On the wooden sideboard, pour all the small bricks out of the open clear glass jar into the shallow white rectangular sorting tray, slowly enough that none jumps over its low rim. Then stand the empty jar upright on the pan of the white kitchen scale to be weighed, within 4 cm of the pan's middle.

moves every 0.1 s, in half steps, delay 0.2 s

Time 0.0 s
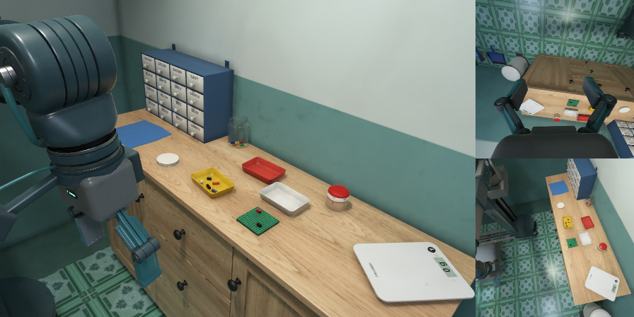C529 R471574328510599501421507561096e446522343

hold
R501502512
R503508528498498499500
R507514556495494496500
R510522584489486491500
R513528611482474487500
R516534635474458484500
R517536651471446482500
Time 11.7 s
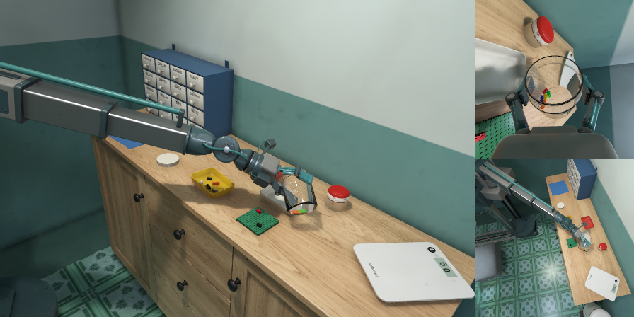C529 R550627446590541485534413464078e475598455

R502504505458486505500
R503502508455482506500
R504500511453482507500
R503500512455482508500
R502500514457482507500
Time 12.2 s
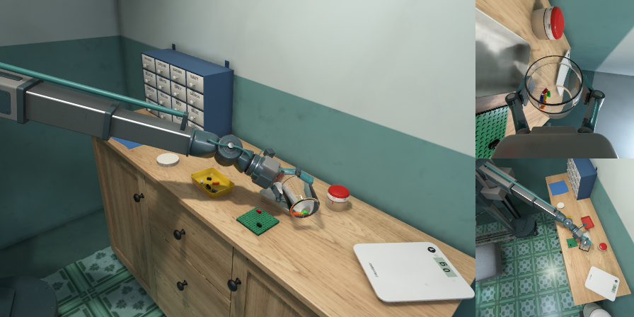C529 R551630446589540479539408491078e476601458

R501502513460482506500
R501502512463484505500
R501502512465486504500
R500502511467488505500
R500502511468488503500
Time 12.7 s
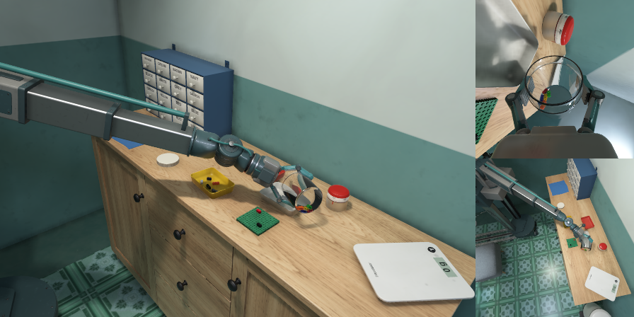C529 R552630449590538479542412522078e476602461

R500502509470488504500
R500502509470488504500
R498502510470488504500
R498504510469488501500
R498504510469488501500
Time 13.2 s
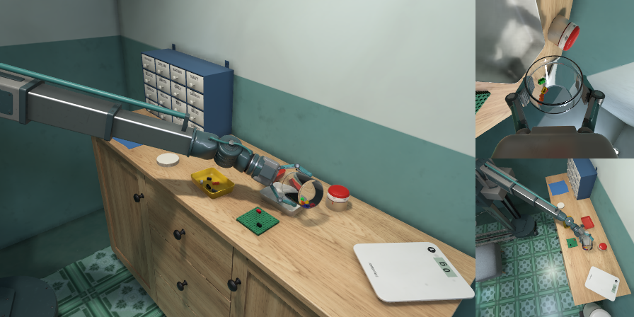C529 R552630451591536478542421544078e476604463

R498502510469490501500
R497500512469490501500
R497500512469490501500
R497500512469490501500
R495500511469490501500
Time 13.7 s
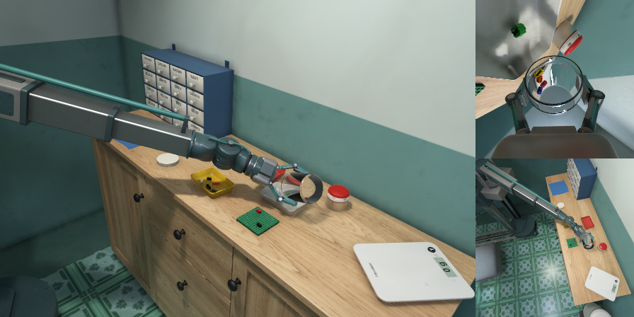C529 R551631453592532478539433563078e475606465

R495500511467490500500
R493500510465490500500
R493500510461490500500
R491500509459490499500
R491498509457490498500
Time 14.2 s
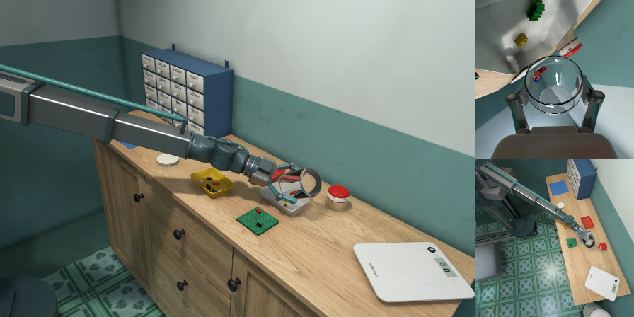C529 R550631455593528477534451580078e473609467

R490498508456490495500
R490496508455490493500
R490498507459492493500
R491498505466494493500
R492498503476496494500
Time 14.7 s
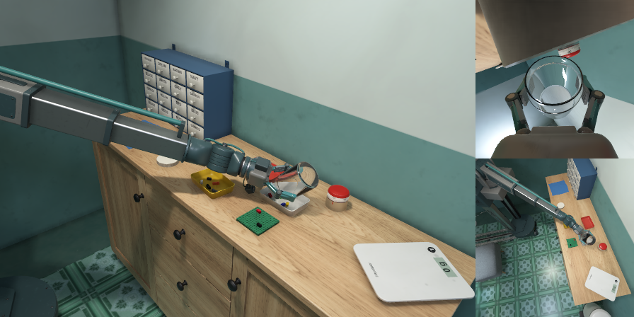C529 R549631457595520477528473592078e471612469

hold
hold
hold
R500500500498500499500
hold
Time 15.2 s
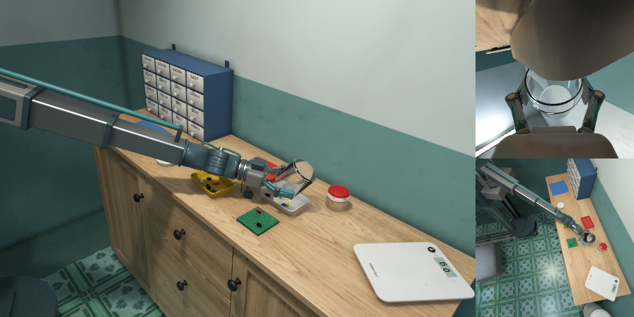C529 R547631457596513477525487596078e469615469

hold
hold
R503490497506500501500
R507480494513500501500
R514474489529504500500
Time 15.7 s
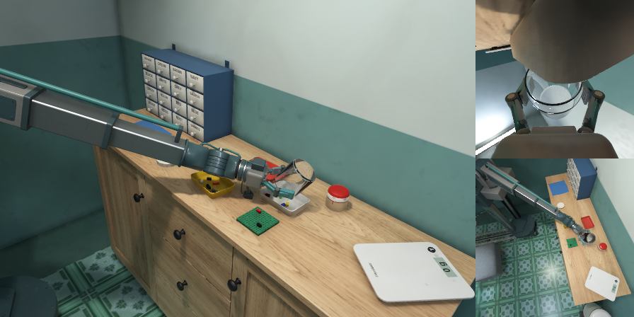C529 R547631457596512477525488596078e469616469

R520472480545506498500
R529476469564510498500
R539478458578514498500
R547480449587518498500
R555484442589520498500
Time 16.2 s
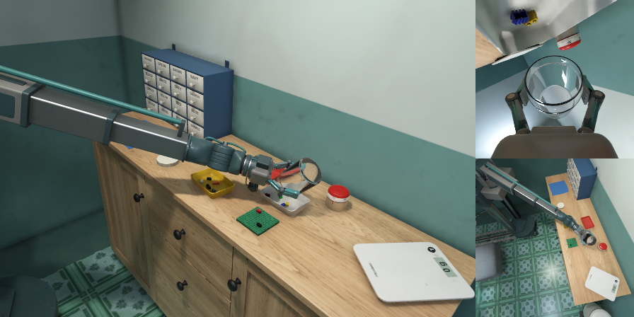C529 R551626454596518477528463589078e472610467

R562486436589522497500
R567488429591524497500
R571490427591526497500
R575492422590530499500
R578494421589532498500
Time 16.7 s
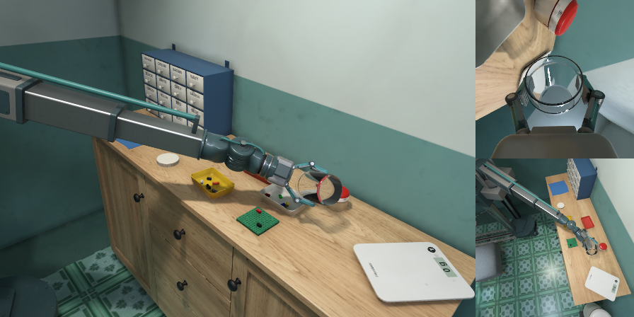C529 R562624442593530478537420547078e483602456

R577498418589534498500
R578498421588534496500
R576498420588536494500
R575500422586538491500
R572500423585540488500
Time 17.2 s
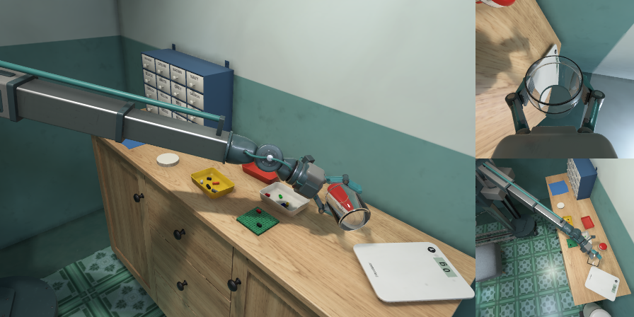C529 R579623424589542480538410479078e504595438

R569500426584540485500
R564502432584540483500
R559504437585540482500
R555506442583540481500
R550506448583540483500
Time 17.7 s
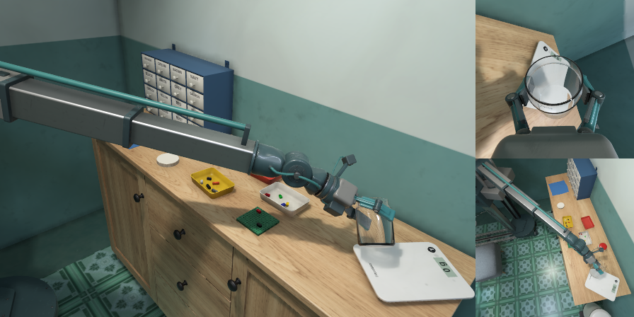C529 R592623410588544481517436425078e518594425

R543508454582540484500
R536508459575538486500
R530510468568534487500
R525512474551526490500
R522516477536518492500
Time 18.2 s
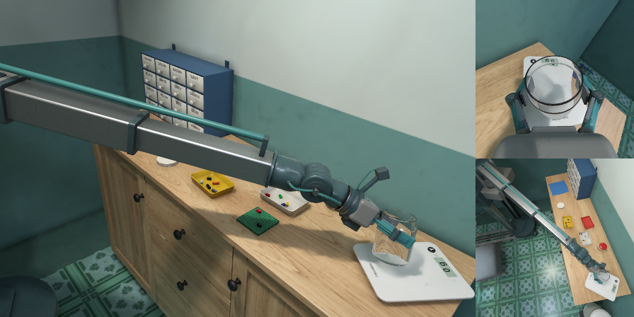C529 R600625402588544482491478403078e525595417

R517518481522510495500
R513522486
R509520491
R504518495
R501514498
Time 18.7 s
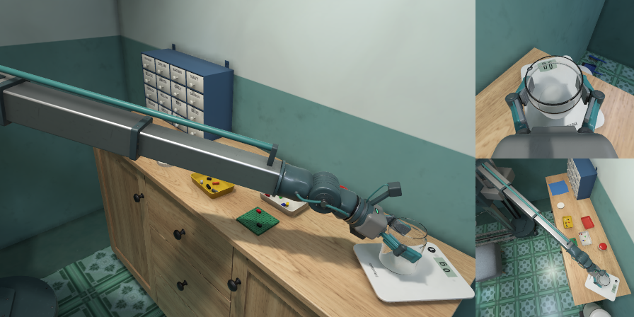C529 R604628398588544482480500402078e529599413

R500510500
hold
R500504500
hold
hold
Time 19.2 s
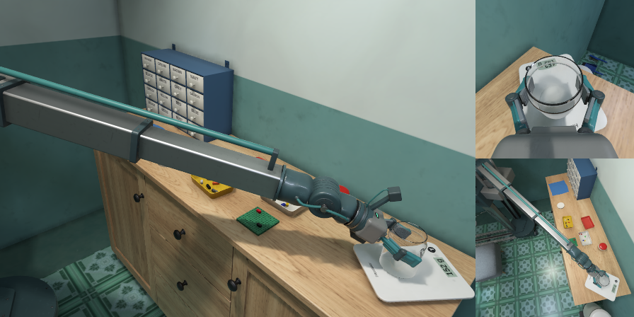C529 R604630398588543482480500402078e530601413

R500504500499500502518
hold
hold
R500504500
hold
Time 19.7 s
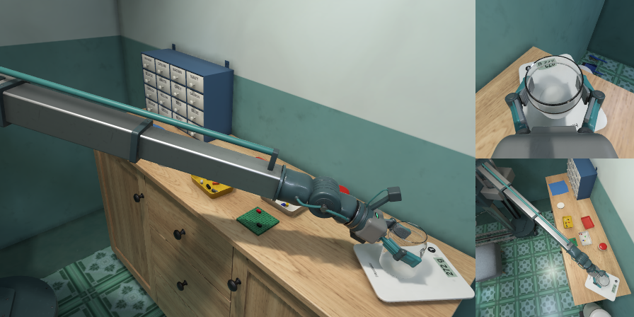C529 R604631398588544482480500402085e530601413

hold
R496498500
R484496501
R465484504
R443470509
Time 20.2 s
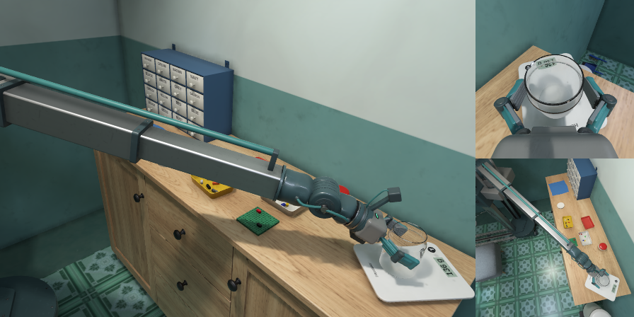C529 R604631398588544482480500402096e530601413

R428454513502502505500
R417442517502502510500
R420436516504500520500
R427438515506500531500
R438442511508500541500
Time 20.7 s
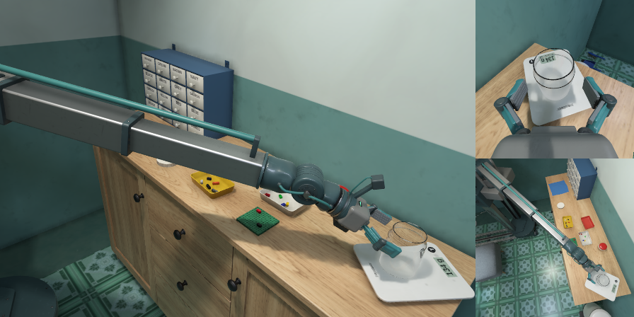C529 R592624400587547482480500402096e520595415

R447444511510500546500
R449444510510500546500
R451440511510500546500
R456442509507500538500
R465450508505500527500
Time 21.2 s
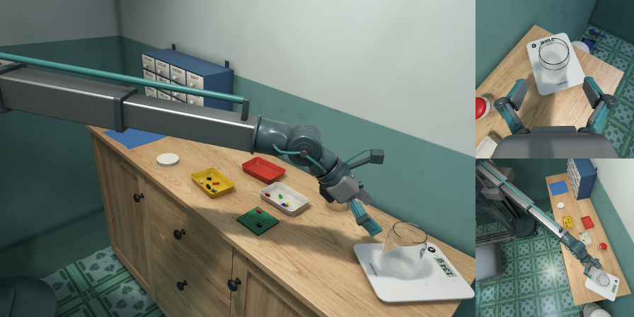C529 R580612402571569485480500402096e515574416

R478464505
R488480503501500507500
hold
hold
hold
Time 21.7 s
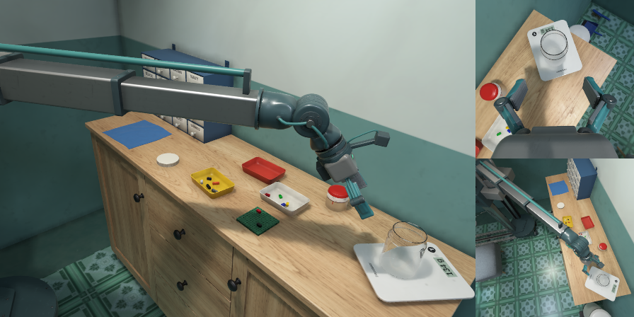C529 R575604404560579487480500402096e516560416

hold
hold
hold
hold
hold
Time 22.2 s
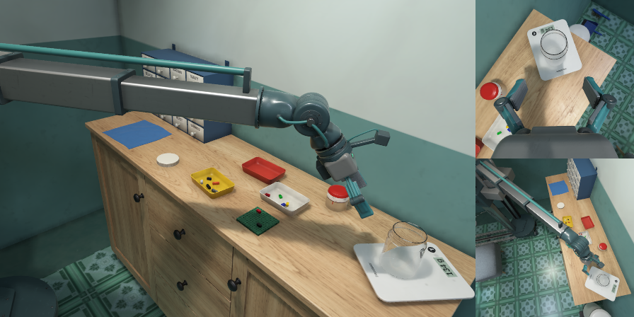C529 R575604404560579487480500402096e516559416

hold
hold
hold
hold
hold
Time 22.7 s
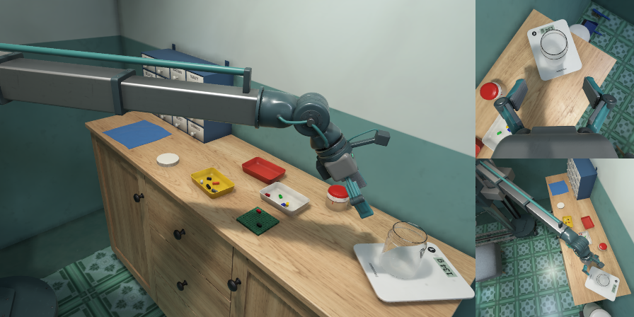C529 R575604404560579487480500402096e516559416

done
